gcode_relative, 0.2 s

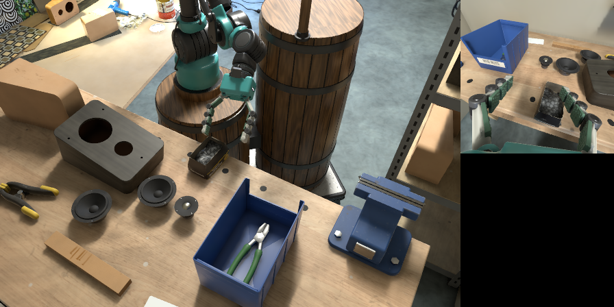R 218 496 115, 47 74 -49, 81 -58 -11, 98. Camera 345 1204 857, -13 -65 -75, -97 23 -3

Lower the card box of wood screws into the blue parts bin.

G91 G1 X9.0 Y-13.2 Z-16.3 A-5.4 B0.8 C-5.6 S98.1
